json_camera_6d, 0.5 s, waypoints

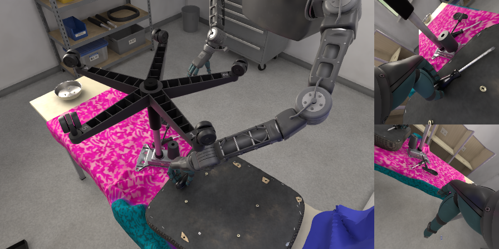R 73 -254 1489, 0 70 71, -81 42 -41, 96, tips 15 -12 123, 21 106 124, 4 106 125, -13 107 122. L -20 210 1085, -6 80 60, 81 39 -44, 27, tips 14 -19 124, 21 -60 125, 4 -62 125, -13 -60 122. Base. Camera 1023, 0 -70 -71
{"right": {"position": [0.073, -0.254, 1.489], "rotation": [0.586, 0.579, -0.566, -0.810, 0.417, -0.412], "gripper": 0.096, "thumb": [0.015, -0.012, 0.123], "index": [0.021, 0.106, 0.124], "middle": [0.004, 0.106, 0.125], "ring": [-0.013, 0.107, 0.122]}, "left": {"position": [-0.020, 0.210, 1.085], "rotation": [0.585, -0.458, 0.670, 0.809, 0.386, -0.443], "gripper": 0.027, "thumb": [0.014, -0.019, 0.124], "index": [0.021, -0.060, 0.125], "middle": [0.004, -0.062, 0.125], "ring": [-0.013, -0.060, 0.122]}, "base": [0.000, 0.000, 0.000]}

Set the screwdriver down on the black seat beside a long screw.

{"right": {"position": [0.073, -0.255, 1.490], "rotation": [0.586, 0.580, -0.566, -0.810, 0.418, -0.412], "gripper": 0.096, "thumb": [0.015, -0.012, 0.123], "index": [0.021, 0.106, 0.124], "middle": [0.004, 0.106, 0.125], "ring": [-0.013, 0.107, 0.122]}, "left": {"position": [-0.020, 0.209, 1.085], "rotation": [0.585, -0.460, 0.668, 0.809, 0.386, -0.443], "gripper": 0.040, "thumb": [0.015, -0.010, 0.124], "index": [0.021, -0.073, 0.125], "middle": [0.004, -0.073, 0.125], "ring": [-0.013, -0.070, 0.122]}, "base": [0.000, 0.000, 0.000]}
